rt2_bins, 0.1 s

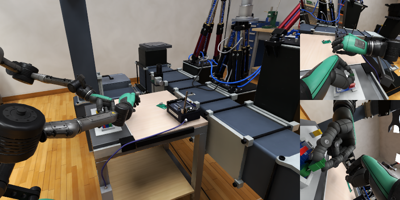R 632 98 814, 53 51 -68, -3 81 58, 3, tips 15 38 124, 21 56 125, 4 56 125, -12 56 122, -28 59 110. L 518 53 804, 4 -74 -67, -100 -7 2, 0, tips 15 -35 124, 16 -56 125, 7 -45 63, -10 -43 56, -22 -42 51. Base. Camera 467 -696 1221, 27 87 -42, 95 -31 -3

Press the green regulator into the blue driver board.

0 128 128 128 128 128 128 248 128 128 128 128 128 128 128 128 128 128 128 128 128 128 128 128 128 128 128 128 128 255 128 128 128 128 128 128 128 128 128 128 128 128 128 128 128 128 128 128
